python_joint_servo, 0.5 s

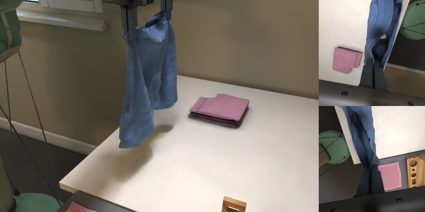R joints 89 39 -81 120 93 -96 1, 640 -69 423, 0 2 -100, 99 -17 0, 3. L joints 77 44 -67 118 88 -106 -28, 675 154 423, 0 -1 -100, -99 16 0, 2. Torso joints 780. Base. Camera 903 -763 622, -23 85 -47, 96 26 0
right.servo_j([1.557, 0.684, -1.416, 2.096, 1.626, -1.684, 0.012])
right.gripper.move(0.003)
left.servo_j([1.348, 0.773, -1.164, 2.055, 1.539, -1.858, -0.483])
left.gripper.move(0.002)
torso.move(0.780)
base.move(0.000, 0.000, 0.000)

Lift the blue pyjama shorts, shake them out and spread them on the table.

right.servo_j([1.560, 0.684, -1.422, 2.094, 1.626, -1.697, 0.005])
right.gripper.move(0.005)
left.servo_j([1.348, 0.777, -1.164, 2.054, 1.537, -1.860, -0.492])
left.gripper.move(0.000)
